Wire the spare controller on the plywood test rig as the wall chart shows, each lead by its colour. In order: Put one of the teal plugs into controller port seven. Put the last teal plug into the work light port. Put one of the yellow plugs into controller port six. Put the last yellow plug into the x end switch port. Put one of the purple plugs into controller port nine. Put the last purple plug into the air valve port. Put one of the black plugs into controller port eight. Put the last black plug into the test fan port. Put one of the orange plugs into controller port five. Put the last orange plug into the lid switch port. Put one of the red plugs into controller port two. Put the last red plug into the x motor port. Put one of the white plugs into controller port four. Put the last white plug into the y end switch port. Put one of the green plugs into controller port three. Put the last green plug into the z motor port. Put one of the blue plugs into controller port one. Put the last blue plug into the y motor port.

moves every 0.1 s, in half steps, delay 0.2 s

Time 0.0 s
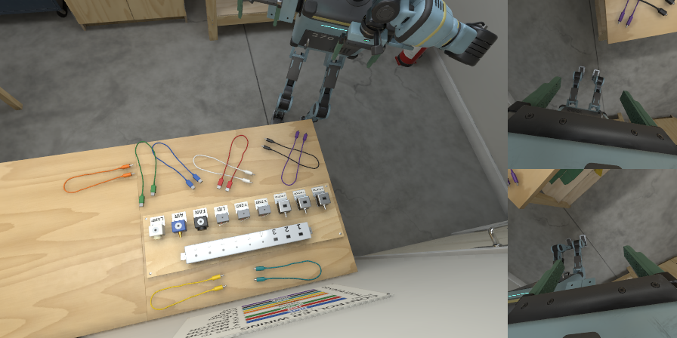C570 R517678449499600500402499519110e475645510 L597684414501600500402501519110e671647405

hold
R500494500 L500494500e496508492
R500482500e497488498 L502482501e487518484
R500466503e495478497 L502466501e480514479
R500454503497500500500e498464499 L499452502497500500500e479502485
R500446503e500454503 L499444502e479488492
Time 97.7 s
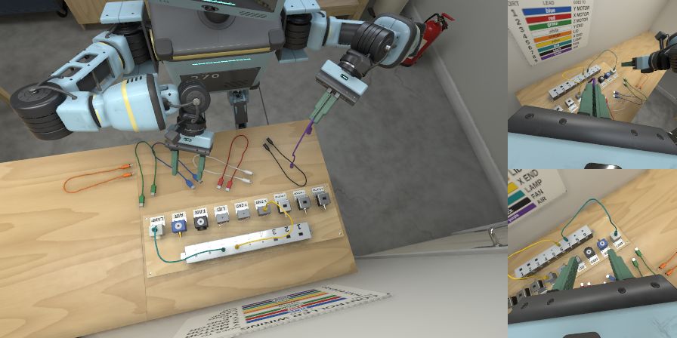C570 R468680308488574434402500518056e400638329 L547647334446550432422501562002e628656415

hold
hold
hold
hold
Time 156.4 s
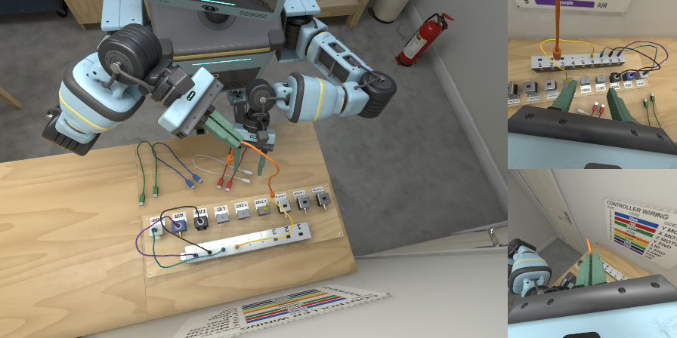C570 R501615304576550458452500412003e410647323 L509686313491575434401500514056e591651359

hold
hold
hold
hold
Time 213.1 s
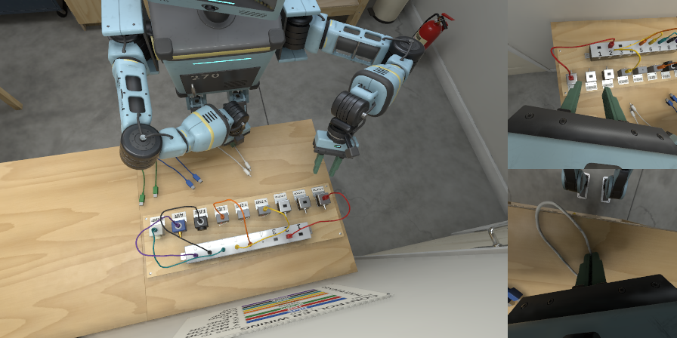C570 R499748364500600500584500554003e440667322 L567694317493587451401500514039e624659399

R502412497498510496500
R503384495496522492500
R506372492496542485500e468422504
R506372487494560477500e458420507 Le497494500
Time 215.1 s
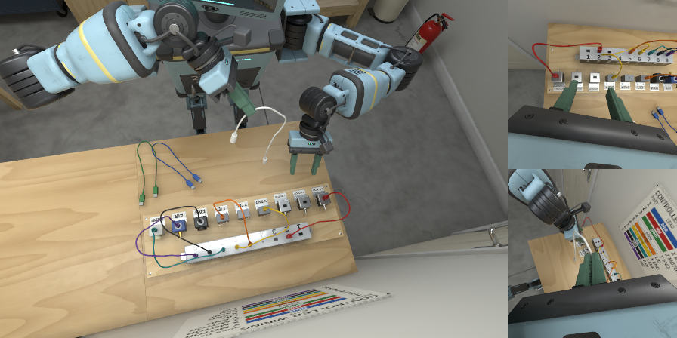C570 R508627328565567465489462408003e403621336 L549691316502584445400502498056e616654385

R509456438520526468500e502508494 L411486494489478502500
R507468444519522472500e502510494 L415490496488480499500
R507476456516516477500 L422488497488482499500
R504484466511512481500 L433490497490484500500
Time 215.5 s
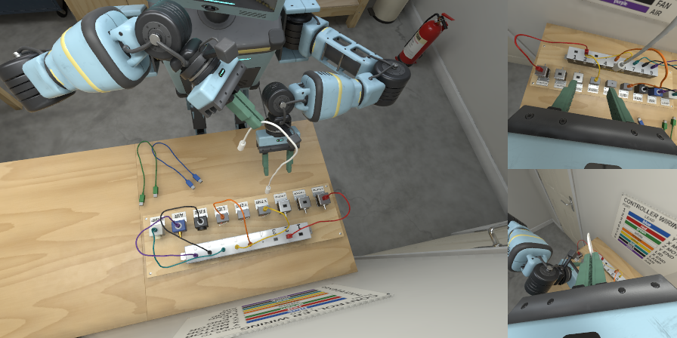C570 R511616314573556460461486409003e403621336 L529689315513579440402501481056e600648367

R503488478506508487500 L452492498493490500500
R503492485505506493500 L471496499497494500500
R503496495502502497500 L487498501
R503500500 L497500500
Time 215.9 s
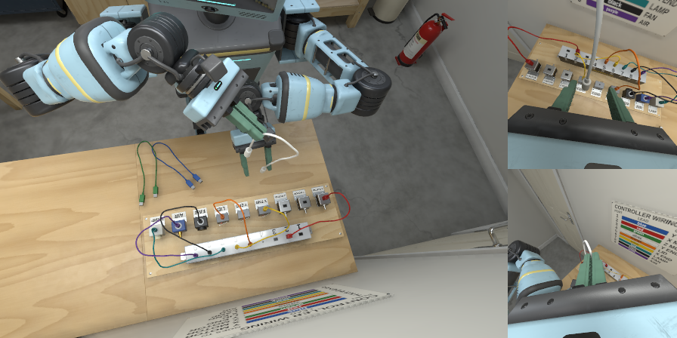C570 R511612307576551459453499412003e404623335 L516687314519575436404501472056e584645357

hold
hold
hold
L500500500
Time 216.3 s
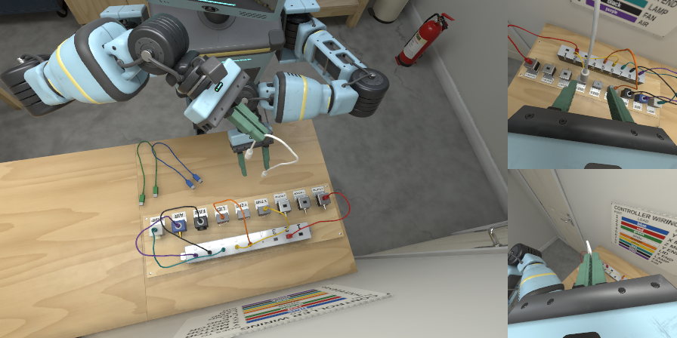C570 R512612307576550459452500412003e404623334 L515687314519575437404500471056e582645356

hold
hold
hold
hold
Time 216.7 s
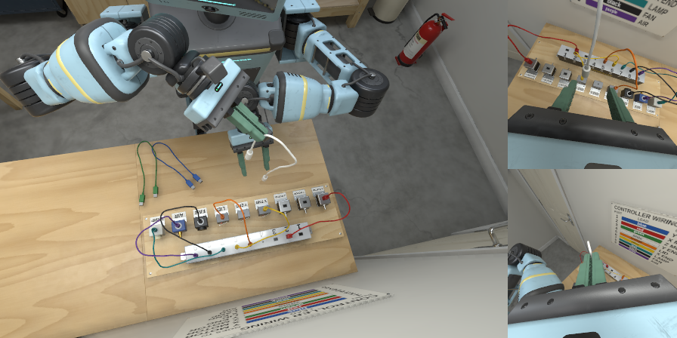C570 R512612307576550459452499412003e404623334 L515687314519575437404500471056e582645356

hold
hold
hold
hold
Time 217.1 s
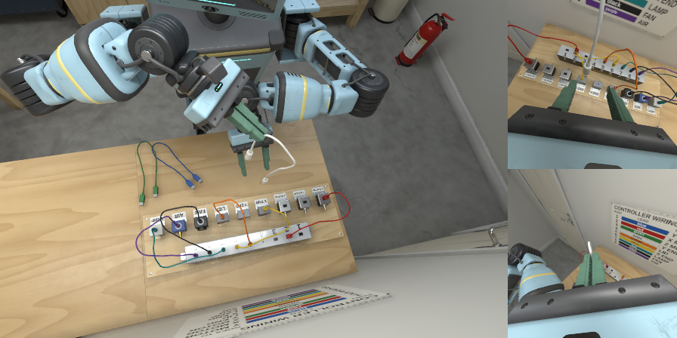C570 R512612307576550459452499412003e404623334 L515687314519575437404500471056e582645356

hold
hold
hold
hold
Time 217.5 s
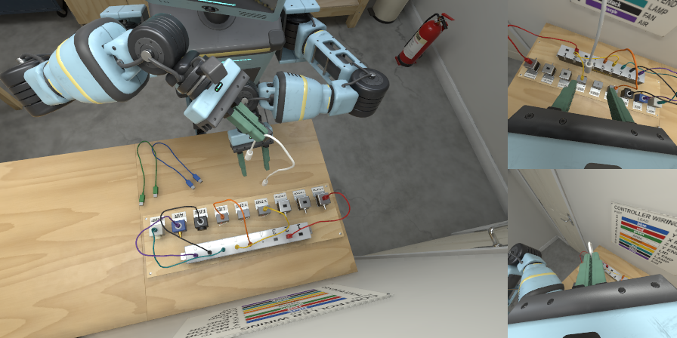C570 R512612307576550459452499412003e404623334 L515687314519575437404500471056e582645356

hold
hold
hold
hold
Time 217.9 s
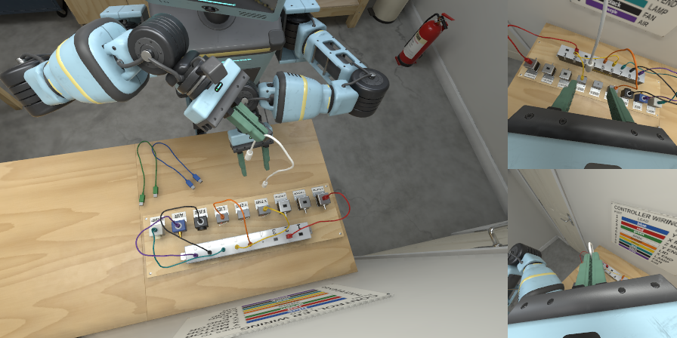C570 R512612307576550459452499412003e404623334 L515687314519575437404500471056e582645356

hold
hold
hold
hold
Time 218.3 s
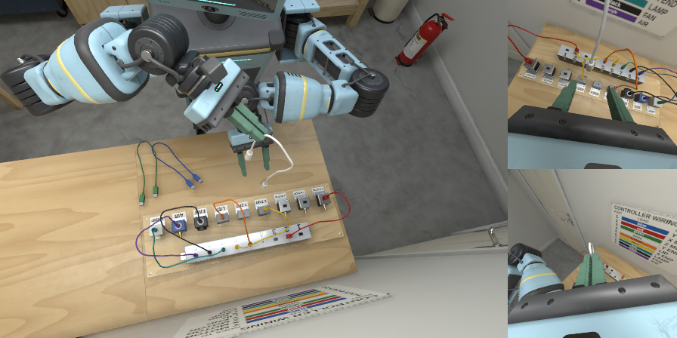C570 R512612307576550459452499412003e404623334 L515687314519575437404500471056e582645356

hold
hold
hold
hold
hold
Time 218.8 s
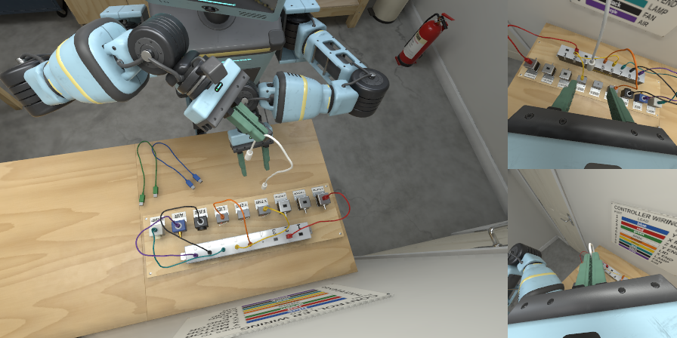C570 R512612307576550459452499412003e404623334 L515687314519575437404500471056e582645356

hold
L501500498498500499492
L505498493497500500500
L510494485497500500488
L519494472496500499500
